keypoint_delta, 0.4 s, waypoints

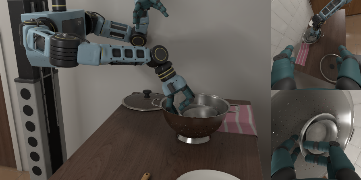R 179 394 953, 51 84 -17, 81 -54 -21, 19, tips 21 -53 132, 19 -17 102, -19 -17 102, -19 -52 131. L 61 101 1269, 19 65 -74, -93 36 8, 112, tips 19 66 131, 19 -66 131, -19 -66 131, -19 66 131. Camera 496, -1 31 95, 100 2 0

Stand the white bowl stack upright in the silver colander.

R495426502505497499493505502t499510502i500500500m500499500r500501501 L500500500500500500500500500
